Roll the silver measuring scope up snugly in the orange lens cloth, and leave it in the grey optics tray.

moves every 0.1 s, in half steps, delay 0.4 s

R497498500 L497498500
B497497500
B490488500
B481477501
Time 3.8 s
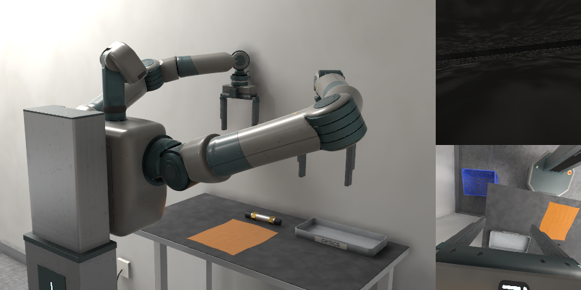C512 R573602598500600500421500561128e559545515 L519595734500600500579500439128e435540729

B473467501
B467460500
B464456500
B463456501
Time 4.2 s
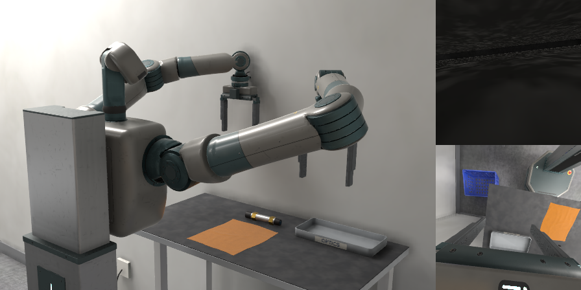C512 R573602595500600499421500561128e559545512 L520595731500600499579500439128e435540726

R497498503 L496502504 B465458501
B471464501
B478473500
B486484500
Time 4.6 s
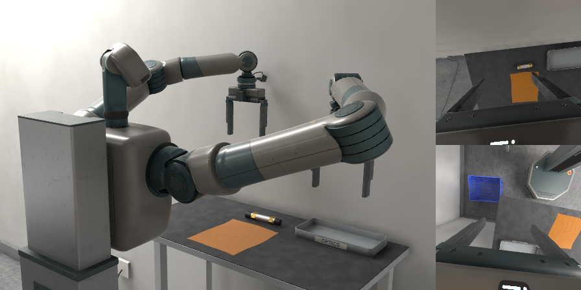C512 R580602568500600500421500561128e565545485 L526594704500600500579500439128e441540699

hold
hold
hold
hold
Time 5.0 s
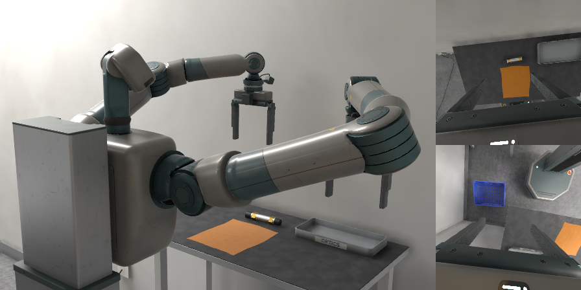C512 R583602552500600500421499561128e569544470 L529594688500600500579501439128e444540684

hold
hold
hold
hold
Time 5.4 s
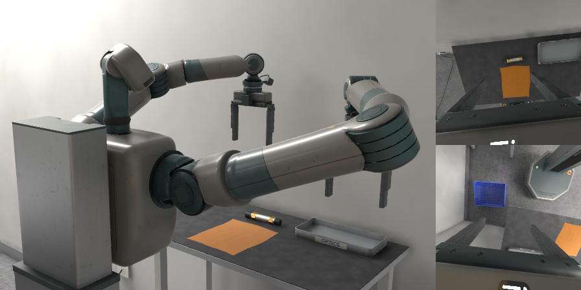C512 R583602554500600500421500561128e569544471 L528595690500600500580500439128e444540684

hold
hold
hold
hold
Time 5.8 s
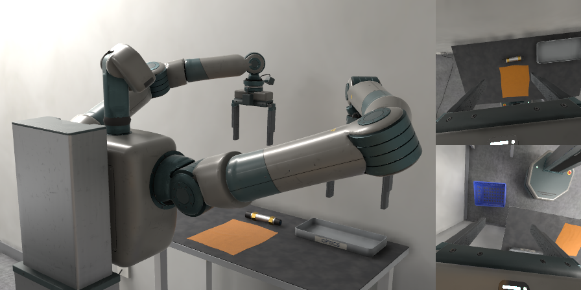C512 R583602553500600500421500561128e569545470 L529595689500600500579500439128e444540684

R497494500 L497494500
R497484500e501482504 L496484501e504490499
R497468500e501468504 L496470501e504474499
R496452499e501454504 L496454499e504458499
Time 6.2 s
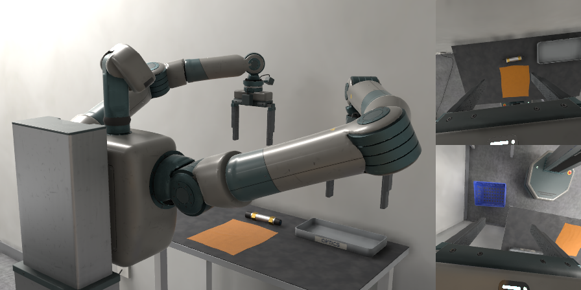C512 R583602553500600500421500561128e569545470 L529595689500600500579500439128e444540684

R496440499e500444503 L496440499e507450496
R496434499e499438504 L496434499e508446494
R497438500e499440504 L497438500e507448496
R497442500e501442504 L497444500e507450496
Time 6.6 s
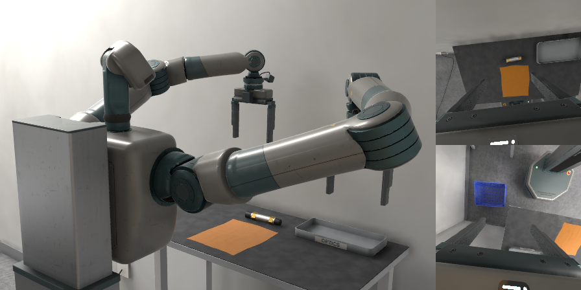C512 R583599553500600500421500561128e569543470 L529592689500600500579500439128e444538684

R497444500e501444504 L497446500e507452499
R497444500e501444504 L496444499e507450499
R496444499e501444504 L496444499e506450497
R496448499e503448503 L496448499e506452497
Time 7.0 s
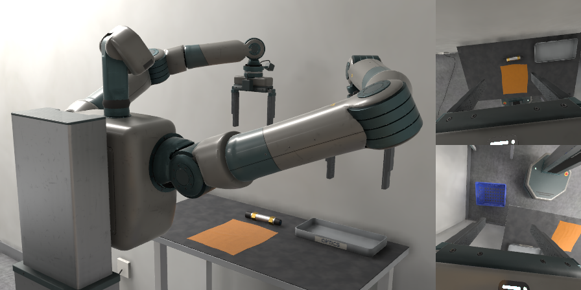C512 R583589553500600500421500561128e569534470 L529581689500600500579500439128e444529683

R496448499e503448503 L496448499e507452499
R499446499e503446503 L497446500e507450499
R499442499e501442504 L497442500e507448499
R497442500e501442504 L497444500e506448497
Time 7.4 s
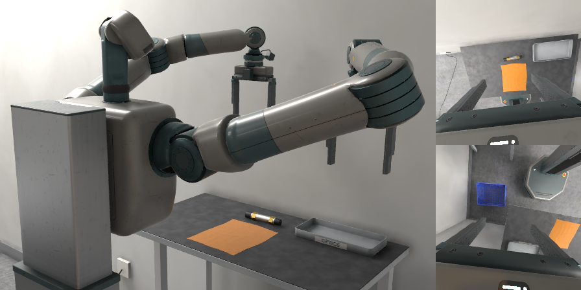C512 R583580553500600500421500561128e569525470 L529572689500600500579500439128e444520683

R496444499e501444504 L496446499e506450497
R496450499e503448503 L496452499e506452500
R496460499e506456503 L496460499e504458501
Re506470503 Le504472501
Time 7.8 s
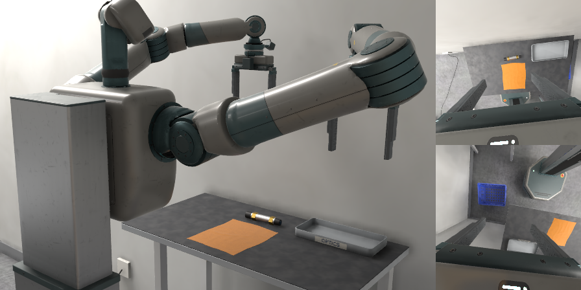C512 R583570553500600500421500561128e569514470 L529562689500600500579500439128e444509683

R497488500 L497488500
hold
hold
hold
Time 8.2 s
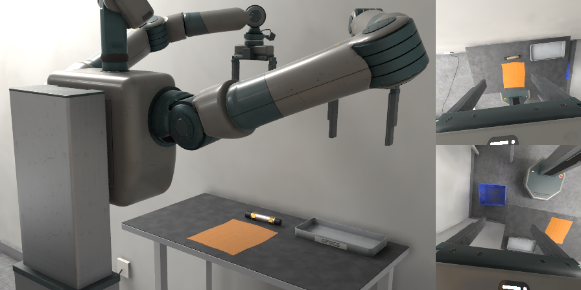C512 R583563553500600500421500561128e569506470 L529556689500600500579500439128e444501684

hold
hold
R497498497500502500500
R501504499501506501500
R506512497504514501500
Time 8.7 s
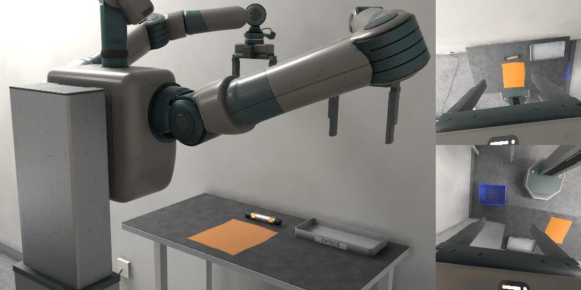C512 R583563553500600500421500561128e569506470 L529555689500600500579500439128e444501684

R511520497507522504500 L496498499
R516528496508528506500e507540487
R521536496509534508500e508548486
R523546500511540511500e511558489
R524556504511546514500
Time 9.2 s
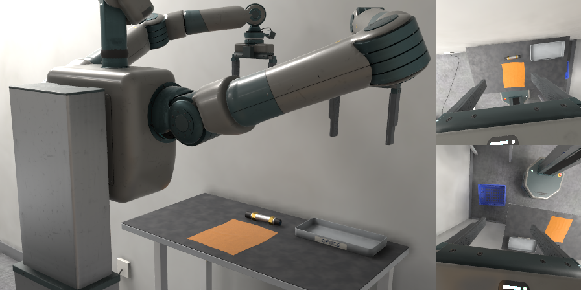C512 R584564553499600501423499563128e569507469 L529555689500600500579500439128e444501684

R525566511513552516500
R524576518511554517500e520592497
R523584528509556520500e524598507
R517592540509558523500e530604518
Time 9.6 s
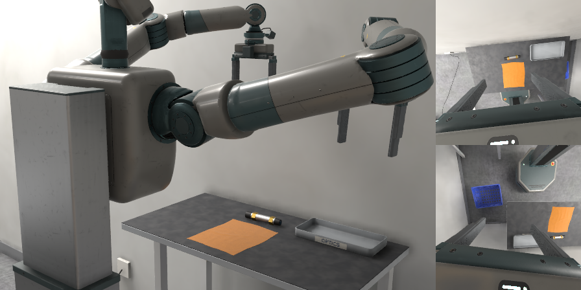C512 R588571553494600508439490578128e571519466 L529555689500600500579500439128e444501684

R513598552506558525500e531612531
R506600568503556525500e537616545
R499602581500554525500e538614561
R490600595497552525500e538610575
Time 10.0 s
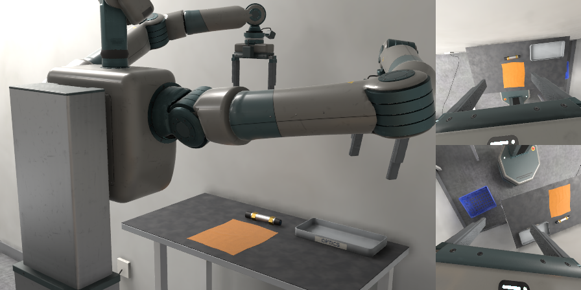C512 R592582556488598516463481591128e574530465 L529555689500600500579500439128e444501684

R482596609496550524500e537604585
R475590619493546524500e538590600
R469584625490542521500e537576610
R463574627489540517500e534562616
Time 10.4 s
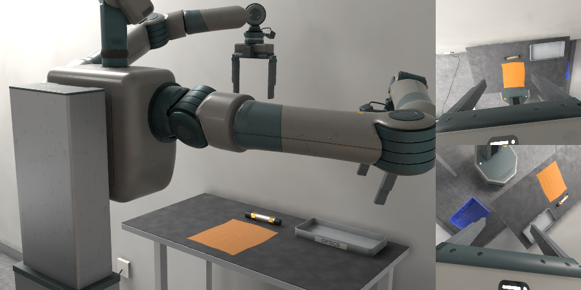C512 R594599566479595523499476597128e579548471 L529555689500600500579500439128e444501684

R459566629487536513500e531550622
R456556626486534509500e529534624
R455548622484530504500e524524623
R456538615484528501500e520512619
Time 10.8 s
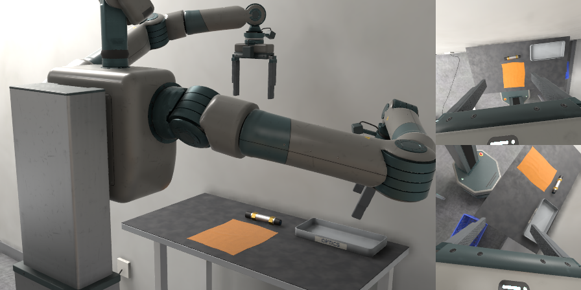C512 R590617588472592526531484593128e586566491 L529555689500600500579500439128e444501684

R459530603487524499500e516504615
R463524593487522496500e512496607
R468518583489520494500e509490599
R472514574490518493500e506484590
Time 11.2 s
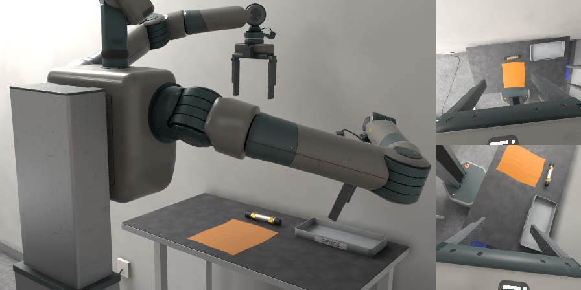C512 R584626606471593523548493588128e590570507 L529555689500600500579500439128e444501684

R477508562491516492500e503484576
R480506551494512492500e502484564
R485502538496510493500e500488551
R487500527497506494500e499494538
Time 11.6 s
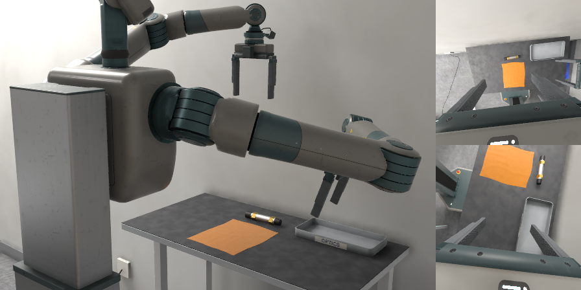C512 R577631624475595519560500580128e592570528 L529555689500600500579500439128e444501684

R493498516e499496527
hold
R497498503
R497498500500502500500
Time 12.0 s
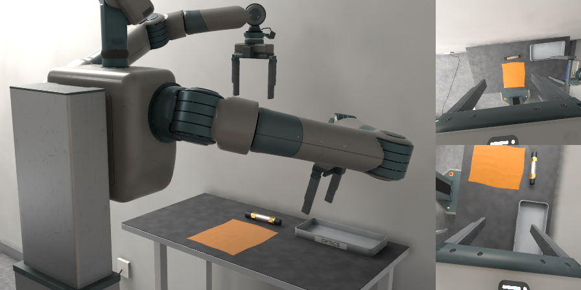C512 R575633632480597517565500576128e592567535 L529555689500600500579500439128e444501684

hold
hold
L497502500500502500495
L497526500500512500500
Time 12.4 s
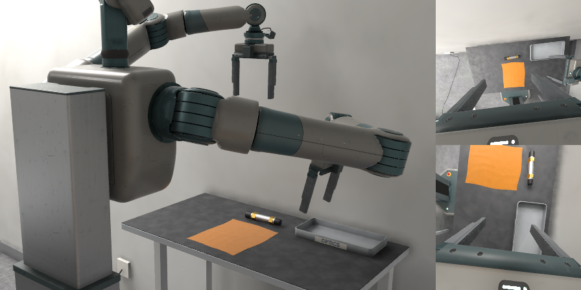C512 R574633634482597516567500575128e592567538 L529555689500600500579500439128e444500684

R497498500 L501558499500526500490
L504602499500544500500
L508636497500560500491e511582528
L511660497499570499500e514594528
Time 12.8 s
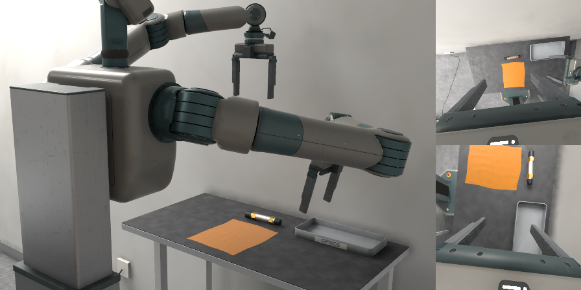C512 R574633634482597516567500574128e592567538 L529555689500600500579500439123e444501684

L514668497499574499490e518598521
L516670496501576499500
L516668496501576499490
L517668494501576499500
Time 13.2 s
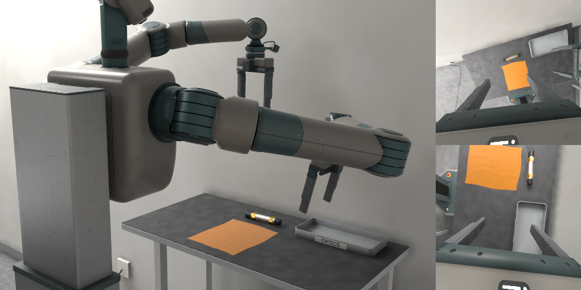C512 R574633634482597516567500574128e592567538 L530573689499600500560500420104e445513688

L518670496499576499491e534608494
L521670496499576499500
L521670496501576499490
L520668497501576499500
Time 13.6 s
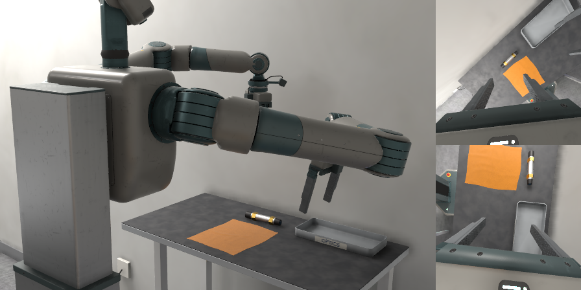C512 R574633634482597516567500574128e592567538 L533598689499600500526500403084e448525690

L517664497501574499495e534610466
L511642497500562497500e530594467
L506610497500550497500
L501566499503530497500
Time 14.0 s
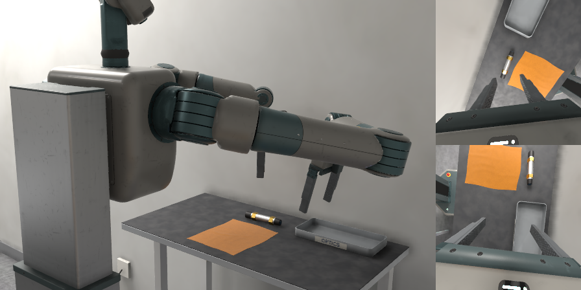C512 R574633634482597516567500574128e592567538 L537627688499600499482499402065e453543689

hold
L497508500501504499500
hold
hold
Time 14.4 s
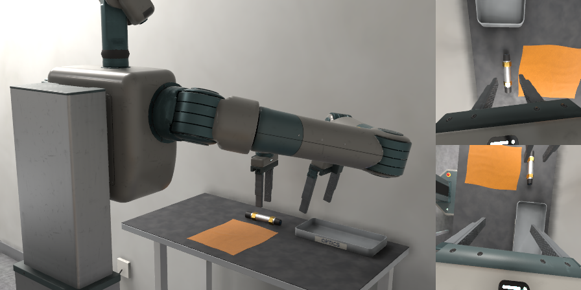C512 R574633634482597516567500574128e592567538 L539652688499600499447499415060e458559685

hold
L497524500500500500490
L497548500500502500500
L496558499
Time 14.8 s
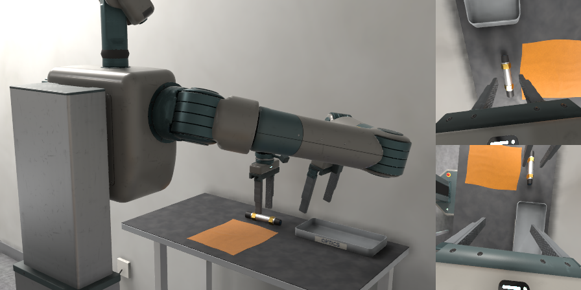C512 R574633634482597516567500574128e592567538 L540656688500600500441500419060e458562684

L496548501
L497528500
hold
hold
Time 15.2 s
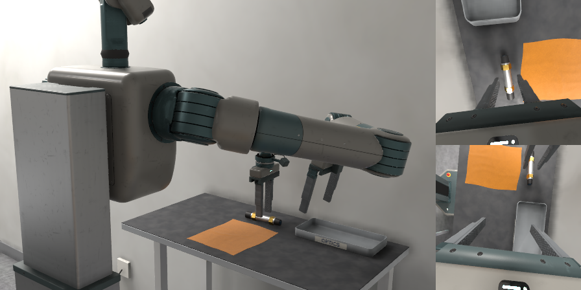C512 R574633634482597516567500574128e592567538 L540661688500600500441500419050e459564683

hold
hold
hold
L496498499
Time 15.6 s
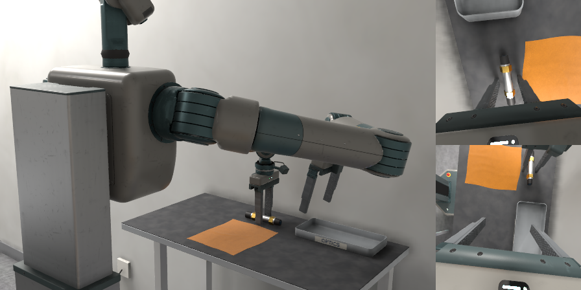C512 R574633634482597516567500574128e592567538 L540666688500600500441500419050e460569681

L493496499
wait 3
L496498499500500500460
L496498499500500500460
L497498500500500500468
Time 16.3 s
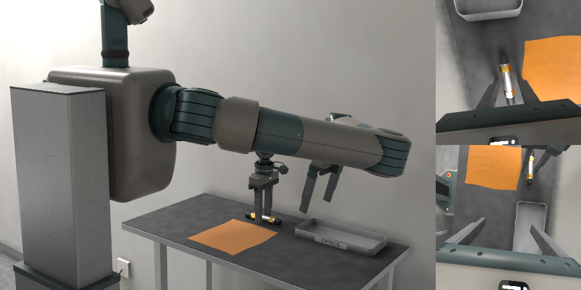C512 R574633634482597516567500574128e592567538 L539666688500600500441500419050e459569681

hold
L497494500
L496476496
L491452492e493468513
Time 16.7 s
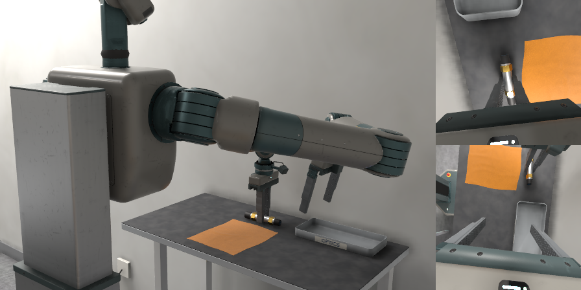C512 R574633634482597516567500574128e592567538 L539666688500600500441500419024e459569681

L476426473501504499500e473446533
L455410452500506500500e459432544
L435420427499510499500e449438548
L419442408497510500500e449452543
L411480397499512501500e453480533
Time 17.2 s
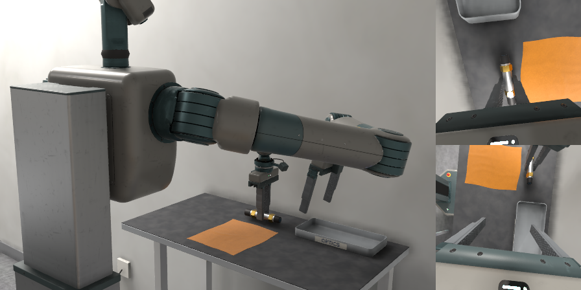C512 R574633634482597516567500574128e592567538 L539662687500600500441500420024e458567682

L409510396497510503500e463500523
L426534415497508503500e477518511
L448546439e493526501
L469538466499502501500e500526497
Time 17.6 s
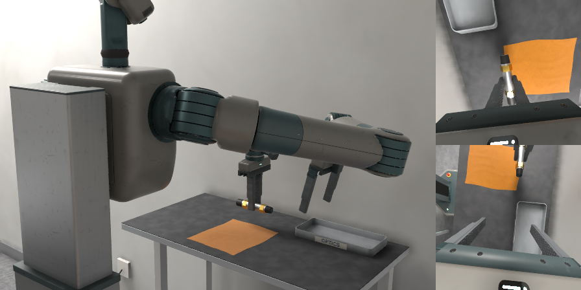C512 R574633634482597516567500574128e592567538 L529650675501600501437502423024e450555691

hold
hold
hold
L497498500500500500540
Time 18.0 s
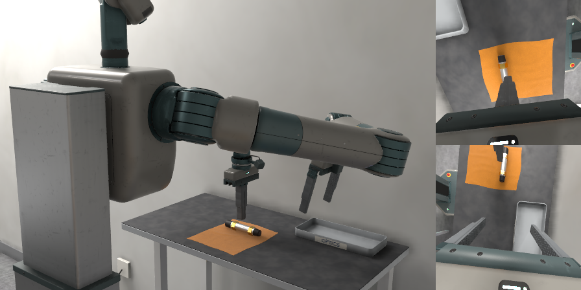C512 R574633634482597516567500574128e592567538 L518655662500600500433501425000e445556694

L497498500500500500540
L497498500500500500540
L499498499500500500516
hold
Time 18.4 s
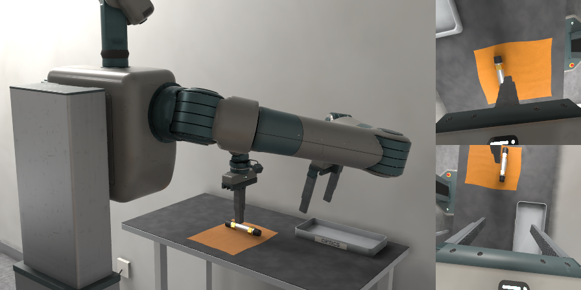C512 R574633634482597516567500574128e592567538 L517657661500600500433500425010e445558693

hold
L497498500
L506500511500498500500
L517506525500494500500
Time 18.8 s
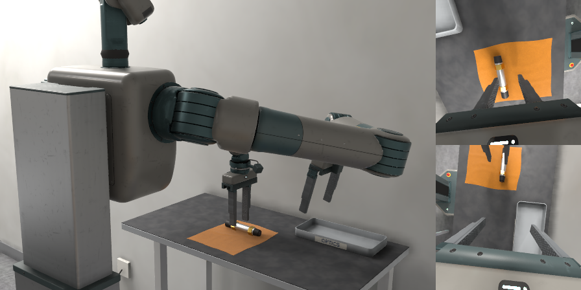C512 R574633634482597516567500574128e592567538 L517657661500600500433500425055e445558693

L520520528500492500500
L514538523499492499500
L506544511
L501542504
L500528500
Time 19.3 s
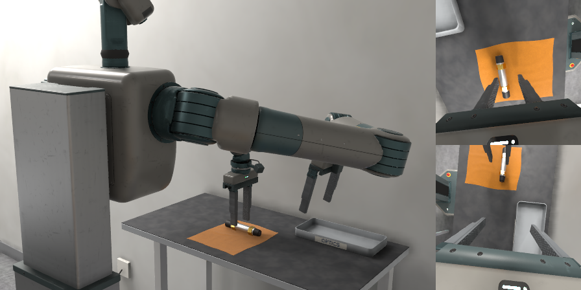C512 R574633634482597516567500574128e592567538 L518657663500600500434500425055e445558693

hold
L497504500
hold
hold
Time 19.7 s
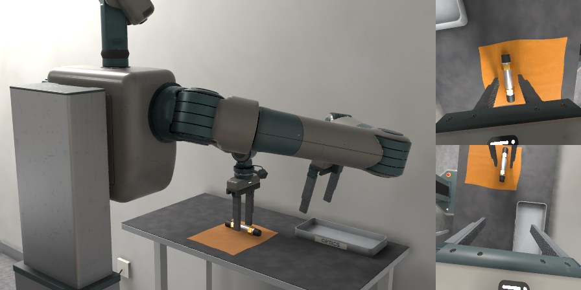C512 R574633634482597516567500574128e592567538 L520664666500600499437499422055e446563692

L497498500500500500460
L497498500500500500460
L499498499500500500460
L499498499501500499490
L499496499501500499490
